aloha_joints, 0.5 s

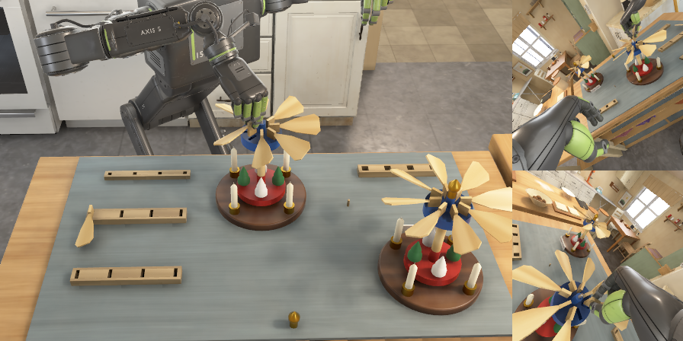R joints 122 46 -95 109 83 -77 58, 496 -149 246, 6 1 -100, 99 14 6, 0, tips 15 38 124, 16 54 125, 6 45 63, -10 42 56, -22 42 51. L joints 109 70 -57 115 106 -97 23, 360 269 310, 0 0 -100, -87 49 0, 32, tips 15 -23 124, 24 -71 125, 6 -70 126, -10 -40 66, -21 -39 60. Torso joints 358. Base. Camera 1348 -704 1008, -63 42 -66, 55 83 0
[1.899, 1.224, -0.991, 2.012, 1.856, -1.694, 0.403, 0.34, 0.015, -0.023, 0.124, 0.024, -0.071, 0.125, 0.006, -0.070, 0.126, -0.010, -0.040, 0.066, -0.021, -0.039, 0.060, 2.124, 0.799, -1.659, 1.902, 1.445, -1.338, 1.008, 0.00, 0.015, 0.038, 0.124, 0.016, 0.054, 0.125, 0.006, 0.045, 0.063, -0.010, 0.042, 0.056, -0.022, 0.042, 0.051, 0.358, 0.000, 0.000, 0.000]

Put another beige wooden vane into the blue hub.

[1.899, 1.224, -0.991, 2.012, 1.856, -1.694, 0.403, 0.34, 0.015, -0.023, 0.124, 0.024, -0.071, 0.125, 0.006, -0.071, 0.126, -0.010, -0.040, 0.066, -0.022, -0.039, 0.059, 2.104, 0.805, -1.665, 1.916, 1.423, -1.323, 1.018, 0.00, 0.017, 0.051, 0.120, 0.018, 0.040, 0.119, 0.006, 0.045, 0.063, -0.010, 0.042, 0.056, -0.021, 0.041, 0.052, 0.358, 0.000, 0.000, 0.000]
